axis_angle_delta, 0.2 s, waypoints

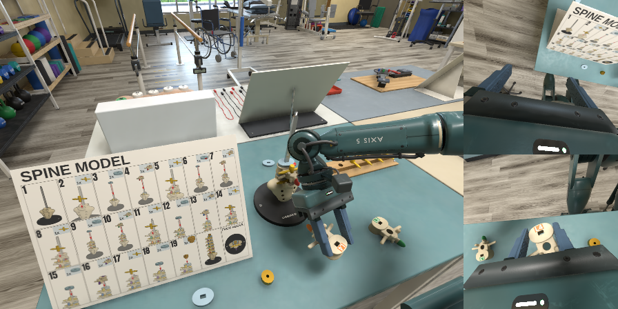R 269 -301 114, -67 -10 -74, -14 99 0, 47. L 361 299 380, 0 0 -100, 0 -100 0, 110. Base. Head -18 38. Camera 111 -27 525, 75 -24 -62, -31 -95 0

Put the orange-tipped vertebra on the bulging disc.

right position: 0.1 0.0 4.1; rotation: 0.00 -0.01 -1.00 18.4; gripper: 3.4
left position: 0.0 0.0 0.0
base: -0.1 0.0 0.0
